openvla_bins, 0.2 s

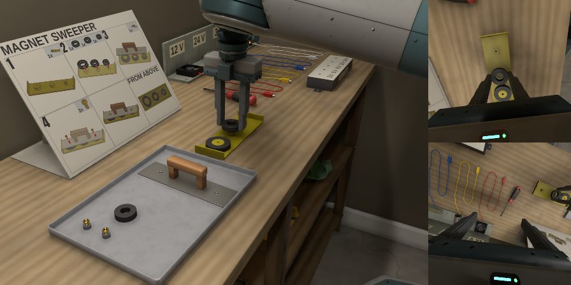R 38 -388 1174, 0 88 48, -32 45 -83, 128. L 43 -50 999, 0 88 47, 87 23 -43, 48. Camera 473, 0 -88 -48

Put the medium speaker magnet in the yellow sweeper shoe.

128 128 128 128 128 128 255 128 130 129 128 128 128 75
